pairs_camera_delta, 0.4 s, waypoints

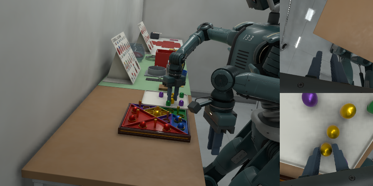R 167 29 1486, -7 94 32, 88 -9 46, 27. L 210 158 824, -7 94 32, -13 -33 94, 20. Base. Camera 517, 8 -94 -32

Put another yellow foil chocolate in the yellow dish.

R: position x=+0 y=-5 z=-2 rotation rx=+0.0 ry=+0.0 rz=+0.1 grip=-5 | L: position x=+0 y=+0 z=+0 | base forward=+0 left=+0 turn_left=+0.0
